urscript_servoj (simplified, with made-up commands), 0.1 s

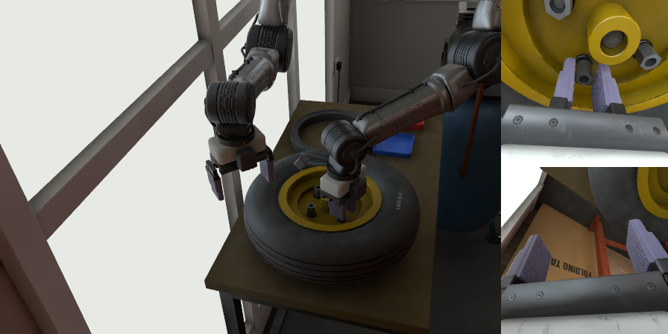R joints 21 4 -7 83 6 -103 -38, 522 -220 264, 0 0 -100, -70 71 0, 94. L joints 22 -3 -58 61 18 -76 116, 390 -49 115, 0 -1 -100, -90 44 0, 24. Torso joints 658. Camera 1198 94 837, -74 -32 -59, -33 94 -10
right: servoj([0.3578, 0.0694, -0.1299, 1.4445, 0.1133, -1.7912, -0.6594])
right: rq_move(1)
left: servoj([0.3821, -0.0479, -1.0154, 1.0659, 0.3120, -1.3221, 2.0287])
left: rq_move(191)
set_torso([0.658])

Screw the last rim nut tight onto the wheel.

right: servoj([0.3574, 0.0699, -0.1299, 1.4460, 0.1133, -1.7921, -0.6595])
left: servoj([0.3129, -0.0982, -0.8704, 1.0679, 0.1841, -1.3442, 2.4894])
